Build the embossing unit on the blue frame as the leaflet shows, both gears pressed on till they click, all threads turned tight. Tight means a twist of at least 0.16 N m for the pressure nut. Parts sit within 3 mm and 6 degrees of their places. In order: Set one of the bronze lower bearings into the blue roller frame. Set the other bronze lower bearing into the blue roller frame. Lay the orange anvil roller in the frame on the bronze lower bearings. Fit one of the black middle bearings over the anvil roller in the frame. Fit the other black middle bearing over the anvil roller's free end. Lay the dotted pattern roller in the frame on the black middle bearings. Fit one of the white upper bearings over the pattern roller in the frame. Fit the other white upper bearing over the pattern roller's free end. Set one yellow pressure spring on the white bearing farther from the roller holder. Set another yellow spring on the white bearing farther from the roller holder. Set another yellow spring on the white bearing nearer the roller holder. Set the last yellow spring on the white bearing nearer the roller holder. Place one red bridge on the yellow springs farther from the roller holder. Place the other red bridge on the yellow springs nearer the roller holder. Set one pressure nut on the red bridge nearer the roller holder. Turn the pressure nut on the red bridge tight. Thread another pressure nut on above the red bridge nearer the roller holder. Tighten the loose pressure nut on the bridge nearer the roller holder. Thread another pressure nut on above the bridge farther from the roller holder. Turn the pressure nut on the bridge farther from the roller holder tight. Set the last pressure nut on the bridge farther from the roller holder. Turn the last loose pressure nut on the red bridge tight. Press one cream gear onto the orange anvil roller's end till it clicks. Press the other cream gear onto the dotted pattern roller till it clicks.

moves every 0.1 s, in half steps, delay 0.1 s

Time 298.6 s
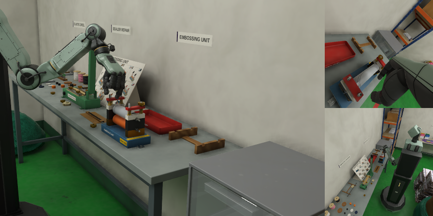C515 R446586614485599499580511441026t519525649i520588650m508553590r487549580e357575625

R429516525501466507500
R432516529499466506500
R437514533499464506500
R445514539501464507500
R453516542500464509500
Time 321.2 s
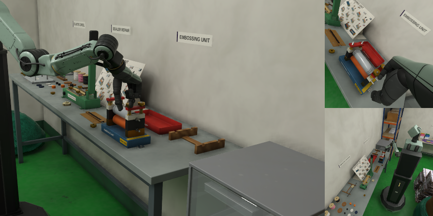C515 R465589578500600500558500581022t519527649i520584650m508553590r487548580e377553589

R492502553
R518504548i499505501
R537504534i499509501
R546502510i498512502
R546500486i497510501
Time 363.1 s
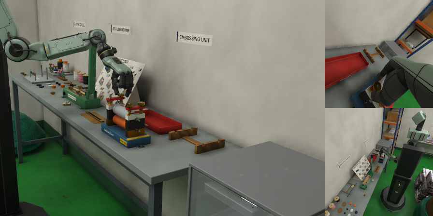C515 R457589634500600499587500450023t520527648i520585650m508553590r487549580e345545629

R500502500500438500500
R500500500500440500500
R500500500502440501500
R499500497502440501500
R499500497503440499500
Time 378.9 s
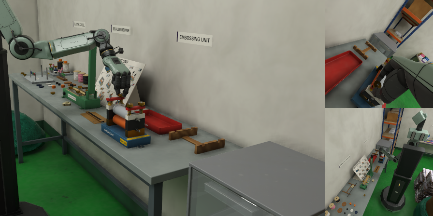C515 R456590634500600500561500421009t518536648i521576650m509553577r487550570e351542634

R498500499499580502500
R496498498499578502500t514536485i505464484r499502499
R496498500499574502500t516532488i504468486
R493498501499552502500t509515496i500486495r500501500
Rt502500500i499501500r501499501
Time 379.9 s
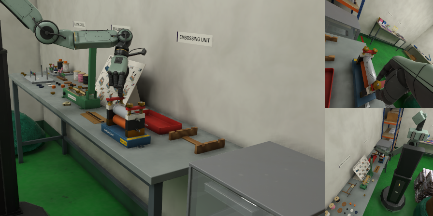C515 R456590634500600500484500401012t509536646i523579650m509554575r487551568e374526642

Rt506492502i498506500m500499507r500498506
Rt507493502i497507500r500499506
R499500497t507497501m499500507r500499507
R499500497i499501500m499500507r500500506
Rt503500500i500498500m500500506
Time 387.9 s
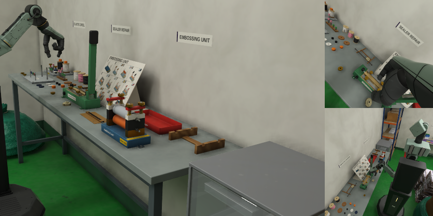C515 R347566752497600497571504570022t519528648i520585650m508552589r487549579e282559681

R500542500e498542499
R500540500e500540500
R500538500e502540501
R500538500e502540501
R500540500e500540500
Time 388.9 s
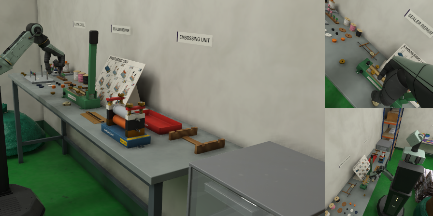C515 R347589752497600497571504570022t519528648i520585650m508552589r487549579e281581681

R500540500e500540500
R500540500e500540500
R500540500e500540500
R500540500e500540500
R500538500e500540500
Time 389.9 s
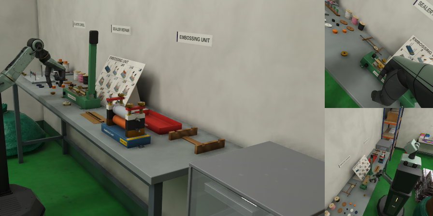C515 R347608752498600497571504570022t519528648i520585650m508552589r487549579e282603681

hold
R494504524500492500500t501497500i500502500
R487508549501482498500
R482510569502474496500t500498500
R477510582503470497500
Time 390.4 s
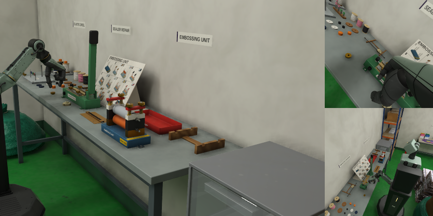C515 R345609759499600497565503576025t520525648i520587650m508552590r487549579e283603683

R471512585503468497500
R465512587505468498500
R463514588504468500500
R464518587503470499500
R464522585502470501500
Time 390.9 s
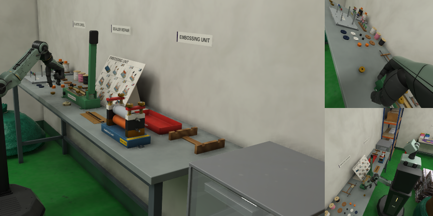C515 R336613783501600499539500592026t519525648i520587650m508552590r487549579e287601692

R466526581502472501500
R467524569501478503500
R472518553503484503500
R485508528504490502500
R497502507
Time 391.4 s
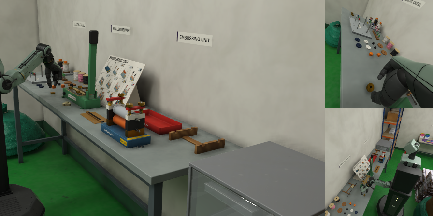C515 R327619801500600499519501598026t519525648i520587650m508552590r487549579e290599702

hold
hold
hold
hold
R497516501500508500500
R497532501500516500500
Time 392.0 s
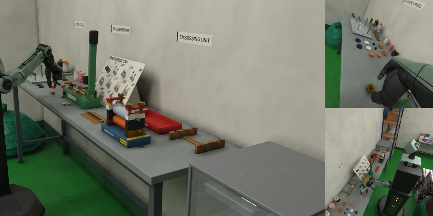C515 R327619802500600500518500598026t519525648i520587650m508552590r487549579e290598703

R498540499500512500500
R500538500501506498500
R500532500
R498526499500502500500
R498516499
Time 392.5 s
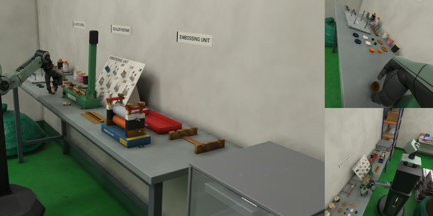C515 R327628802500600500527500596026t519525648i520587650m508552590r487549579e287600699

hold
hold
Rt500501500
Rt500505500i500496500
hold
hold
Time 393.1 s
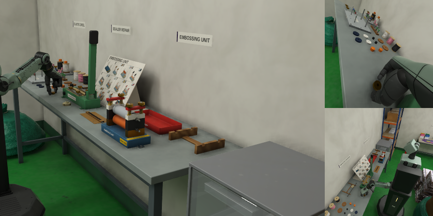C515 R327630802500600500527500596022t519528648i520586650m508552590r487549579e287600698

Rt500503500i500496500
Rt500503500i500496500
hold
R500500500t500503500i500496500
Rt500503500i500496500
Rt500503500i501496500
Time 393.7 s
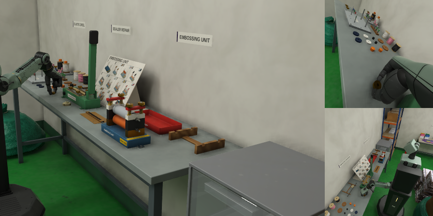C515 R327630802500600500527500596014t520533648i520580650m508552590r487549579e287600698

Rt500504500i501495500
Rt500501500i500498500
Rt500505498i500494498m500500498r500500499
Rt501510497i501489497m500499496r500500496
Rt501512497i502488497
Rt501512497m500500496r500500496
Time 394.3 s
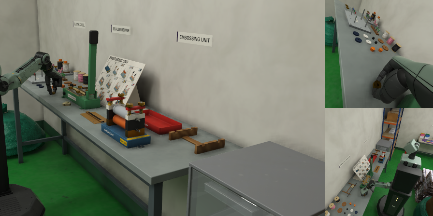C515 R327630802500600500527500596011t520535648i521577650m508552588r487549578e287600699

Rm500500496r500500497
Rm500500496r500500497
Rm500500496r500500497
R500496500m500500496r500501497
R500478500
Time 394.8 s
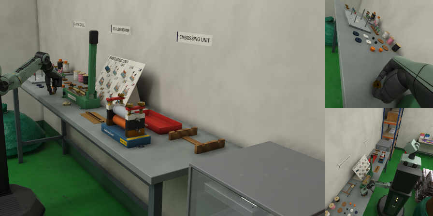C515 R327630802500600500527500596010t520535648i521577650m508552582r487549572e287600699

R503456499m500501497r499501497
R514442489
R527436473500502500500
R545444454502502501500m500501498r500502499
R558456438503502499500
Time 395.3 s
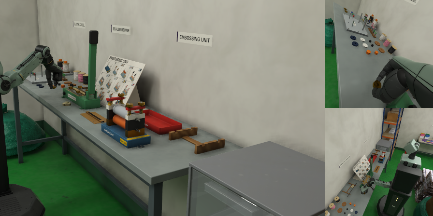C515 R330618799500600500528500596011t520535648i521577650m508553577r486550568e289599701

R561464427503504499500
R561466422503504499500
R558468419501504498500
R556470418501504498500
R558474419501504498500
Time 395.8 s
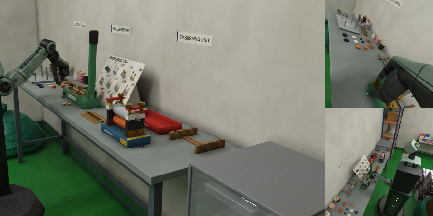C515 R346607779501600504531496595011t520535648i521577650m508554576r486552568e293600694

R561478418499504497500
R559478417499504497500
R555478415499504497500
R551480411497504497500
R547480409497504497500
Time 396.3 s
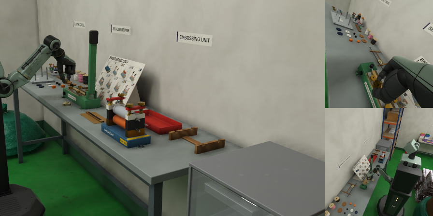C515 R363601756504600505534494594011t520535648i521577650m508554576r486552568e298600689

R542478407497504497500
R539480403497504497500
R534480404498504495500
R533480405496504494500
R539484408495506491500
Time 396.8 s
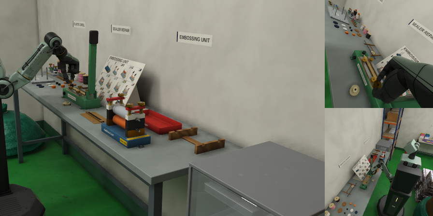C515 R374595730508600504537493593011t520535648i521577650m508554576r486552568e303599682

R546484411495508491500
R550486413496510489500
R552486414496510489500
R552486414494510489500
R550488413494510489500
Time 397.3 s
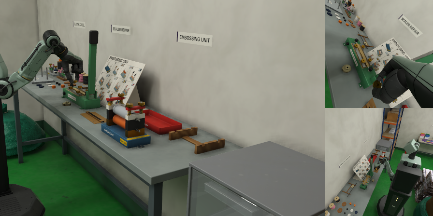C515 R387591705517599501543492590011t520535648i521577650m508554576r486552568e309598675

R551490415493510490500
R557492420494508495500
R570498431494502499500
R581502437496500505500
R586500440498498505500
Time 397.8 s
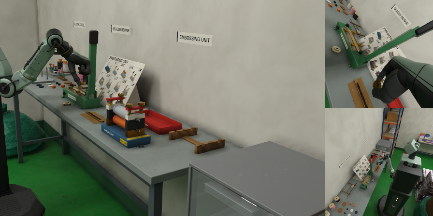C515 R403589683523597495549493587011t520535648i521577650m508554576r486552568e319593667

R584496439498498505500
R579492435498498505500
R577488429498498505500
R575486426498498505500
R569482424499496506500
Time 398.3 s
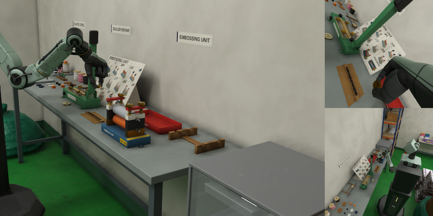C515 R426588664516599494547498588011t520535648i521577650m508554576r486552568e339579657

R562478420501496507500
R554476419501498507500
R540478421501498507500
R527480424503500508500
R519486428503500508500
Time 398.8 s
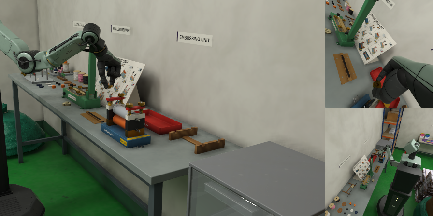C515 R441582642508600496544501590011t520535648i521577650m508554576r486552568e354558644

R511494431505500509500
R503502444504500506500
R499512467503500503500
R499514487
hold
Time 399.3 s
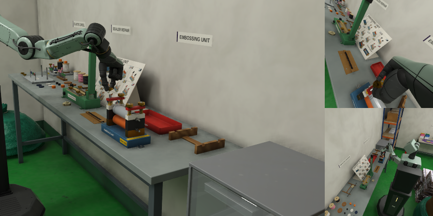C515 R444582627500600500544500590011t520535648i521577650m508554576r486552568e359542633

hold
Rt502511498i501488497
hold
R498502499
R500506500
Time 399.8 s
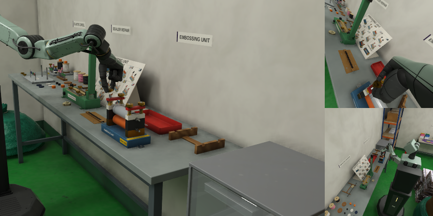C515 R444583626500600500544500590011t521535648i521577650m508553576r486552568e359542633

R501510498
R501510498
R501510498
R500508500
R498508499
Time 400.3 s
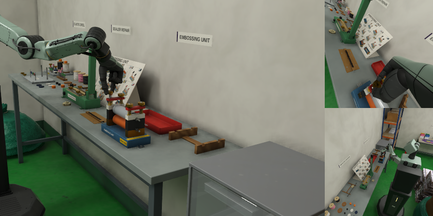C515 R444586626500600500544500590011t521535649i521577650m508553576r486552568e359542633

R498510499
R500510500
R500508500
R500508500
hold
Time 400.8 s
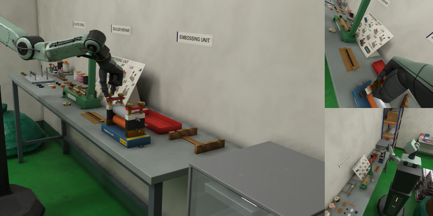C515 R444588626500600500544500590011t521536649i520577650m508553576r486552568e359543633

hold
R498502499499520502500t500511497m500501500
R498502499499542502500
R498502499500548500500
R498502499500548500500
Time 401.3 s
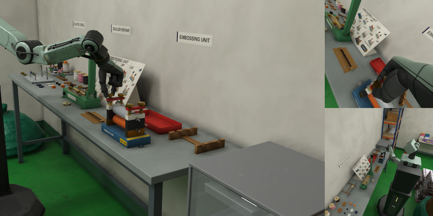C515 R444589626500600500557500582011t520536648i520577650m508554575r486552568e356550635

R500502500500538500500t501505499i501493499
R500502500500520500500t501500500i500499500
Rt501499500i500501500
hold
Rt500499500i500501500
